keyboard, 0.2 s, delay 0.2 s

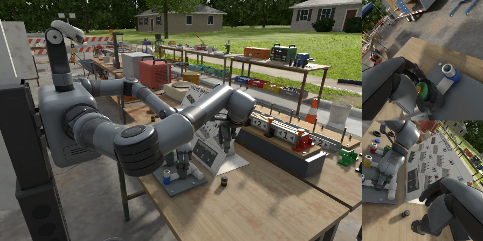R 164 416 744, 0 100 0, 1 0 100, 46, tips 17 16 124, 26 78 125, 6 78 125, -13 40 67. L -1 578 862, 0 100 0, -26 0 97, 51, tips 16 -11 124, 26 -78 125, 6 -79 125, -14 -43 56. Base. Camera 665, 0 39 92, 100 0 0

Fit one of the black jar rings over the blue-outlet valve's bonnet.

L> w1 e18 x15
